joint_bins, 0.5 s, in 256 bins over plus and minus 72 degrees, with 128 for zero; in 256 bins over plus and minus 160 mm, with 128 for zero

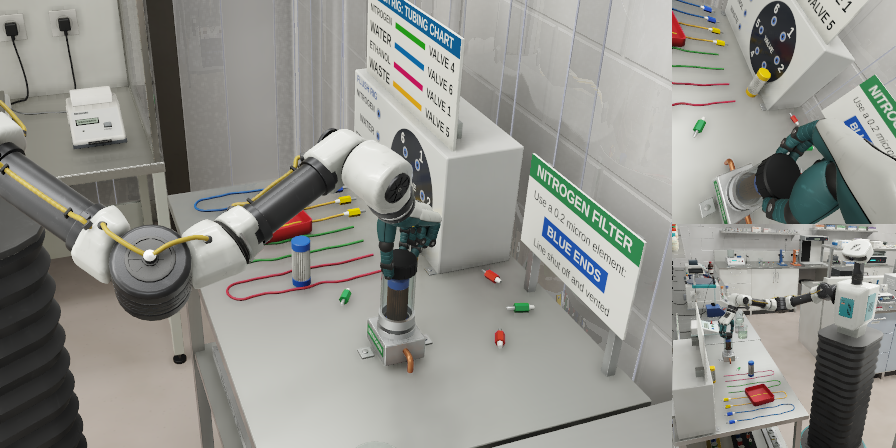R joints 20 61 84 70 -72 -17, 481 -554 168, 0 0 -100, 98 21 0, 46, tips 16 16 124, 24 76 126, 6 77 125, -10 43 56, -22 42 51. Torso joints 447. Base. Camera -372 -1217 865, 63 59 -51, 68 -73 0

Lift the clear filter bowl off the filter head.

172 110 81 126 83 48 83 128 128 128 128 128 128 128 126 128 128 128 128 128 128 128 128 128 128 128
